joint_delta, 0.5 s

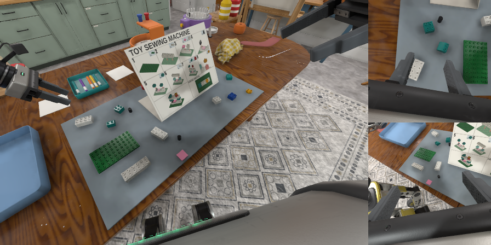R joints 70 102 -47 114 -30 76 -49, 325 -292 383, 23 80 -55, 94 -33 -9, 110. L joints 57 43 -32 65 -95 93 -60, 564 302 169, 18 -55 -82, -94 -35 3, 54. Torso joints 378. Base. Head -14 52. Camera 113 -18 484, 60 -15 -79, -24 -97 0

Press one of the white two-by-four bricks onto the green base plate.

L549441408328421497295500 B500500500
